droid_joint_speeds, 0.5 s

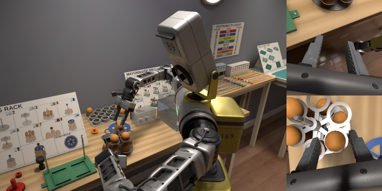R joints 81 77 -82 131 -96 63 8, 390 -217 1022, 33 34 -88, 72 -69 0, 51. L joints 93 57 -110 123 -70 33 -39, 358 65 988, 2 -72 -69, -100 -3 0, 40. Torso joints 457. Base. Camera 197 770 1617, 6 -91 -41, -100 -7 0

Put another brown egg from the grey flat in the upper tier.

[0.21, 0.09, 0.25, -0.33, 0.25, 0.36, 0.03, 0.53, 0.00, 0.00, 0.00, 0.00, 0.00, 0.00, 0.00, 0.63, 0.000, 0.000, 0.000, 0.000]
